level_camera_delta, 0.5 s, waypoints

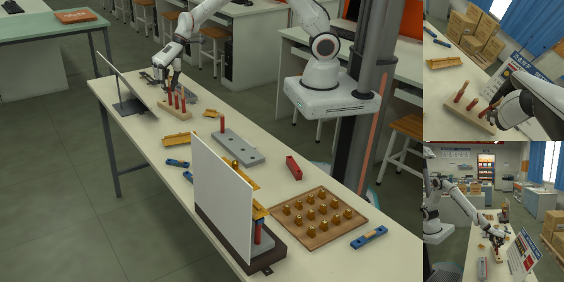R -200 676 1562, -2 100 -5, -77 -5 -64, 2, tips 22 48 176, 23 80 178, 9 62 95, -14 58 84, -30 58 76. Base. Camera 781, -1 52 86, 100 2 0

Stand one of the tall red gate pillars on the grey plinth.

R500486500500500500498t501512496i502488496m500501495r500502495l500502496 B500500500
